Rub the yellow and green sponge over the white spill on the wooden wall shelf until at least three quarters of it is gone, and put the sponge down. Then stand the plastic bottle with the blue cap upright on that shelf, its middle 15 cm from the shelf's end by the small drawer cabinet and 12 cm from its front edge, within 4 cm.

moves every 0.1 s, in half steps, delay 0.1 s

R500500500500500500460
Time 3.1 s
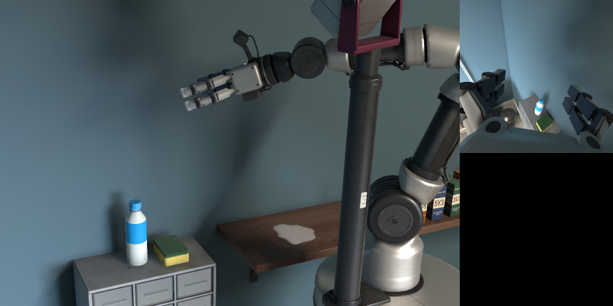C520 R481591586408536518522509597120e621564560

R495514503497502495500
R486538505492504490500
R476566513487510484500
R471588524484516480500
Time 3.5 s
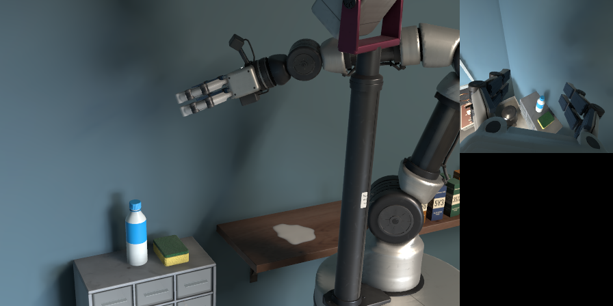C520 R479598587411542519526513596098e616562561

R473596534484518480500
R477598542486520480500
R484600548486522482500
R487598552488522483500
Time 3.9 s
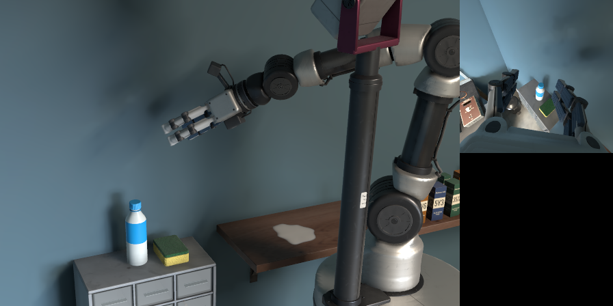C520 R474616594420555524540518590080e605559562

R493598554487522484500
R499598553487524484500
R506600551487524484500
R509598548487524484500
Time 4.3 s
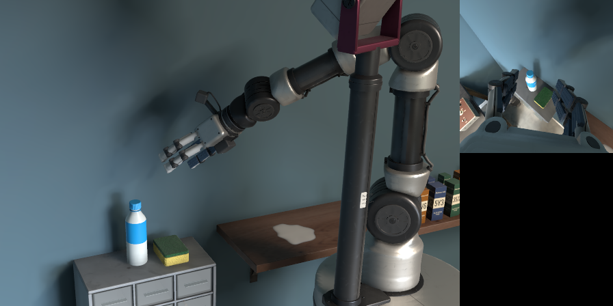C520 R473640606433568531558521579080e586558566

R514600545487526484500
R515600541490528483500
R517600533492528482500
R515598524495530480500
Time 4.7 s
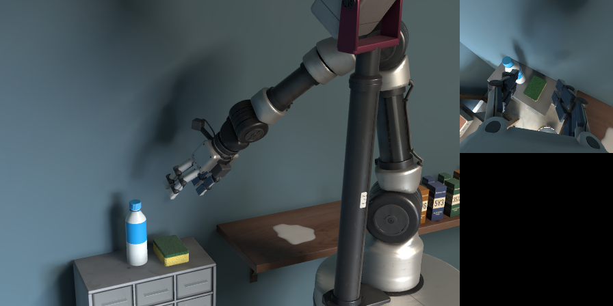C520 R476658614446576536572519567080e574559570

R506588510500532482500
R497574495508532483500
R486550480514526487500
R482530471516520492500
